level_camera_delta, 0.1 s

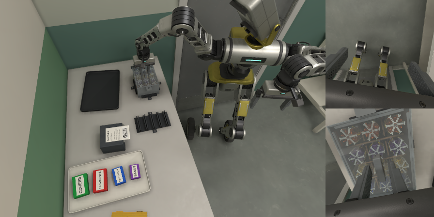R -91 826 838, 0 100 0, -97 0 -25, 30. L 425 634 467, 0 100 0, -100 0 7, 110. Base. Camera 934, 1 81 58, 100 -1 0

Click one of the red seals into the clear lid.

R493481515500502500500 L500500500 B500500500
